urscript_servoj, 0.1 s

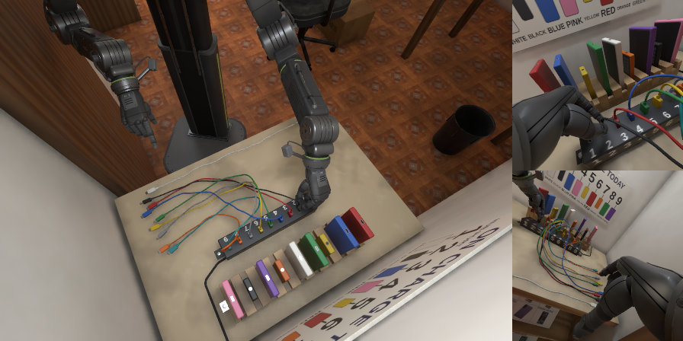R joints 7 10 -51 113 -8 -61 35, 407 81 142, 18 24 -96, 88 39 26, 60, tips 13 -11 103, 13 88 104, 5 36 63, -9 33 56, -18 33 50. L joints 7 29 19 74 39 -49 17, 522 489 79, 26 -33 -91, -79 -61 0, 0, tips 13 -32 105, 14 -47 106, 5 -37 62, -8 -34 55, -18 -33 50. Torso joints 935. Base. Camera 763 405 759, -42 -6 -90, -16 99 1
servoj([0.1235, 0.1694, -0.8913, 1.9727, -0.1479, -1.0583, 0.6122]) # right
rq_move(65) # right
set_thumb([0.013, -0.011, 0.103]) # right
set_index([0.013, 0.088, 0.104]) # right
set_middle([0.005, 0.036, 0.063]) # right
set_ring([-0.009, 0.033, 0.056]) # right
set_little([-0.018, 0.033, 0.050]) # right
servoj([0.1187, 0.5054, 0.3275, 1.2918, 0.6749, -0.8563, 0.2994]) # left
rq_move(255) # left
set_thumb([0.013, -0.032, 0.105]) # left
set_index([0.014, -0.047, 0.106]) # left
set_middle([0.005, -0.037, 0.062]) # left
set_ring([-0.008, -0.034, 0.055]) # left
set_little([-0.018, -0.033, 0.050]) # left
set_torso([0.935])
set_base([0.000, 0.000, 0.0000])

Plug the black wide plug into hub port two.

servoj([0.1242, 0.1687, -0.8914, 1.9715, -0.1477, -1.0585, 0.6120]) # right
rq_move(64) # right
set_thumb([0.013, -0.010, 0.103]) # right
set_index([0.013, 0.089, 0.104]) # right
set_middle([0.006, 0.037, 0.063]) # right
set_ring([-0.009, 0.034, 0.056]) # right
servoj([0.1201, 0.5057, 0.3269, 1.2888, 0.6755, -0.8557, 0.2982]) # left
set_thumb([0.013, -0.038, 0.103]) # left
set_index([0.015, -0.040, 0.104]) # left
set_ring([-0.008, -0.034, 0.054]) # left
set_little([-0.018, -0.033, 0.049]) # left
set_base([0.000, 0.000, -0.0003])
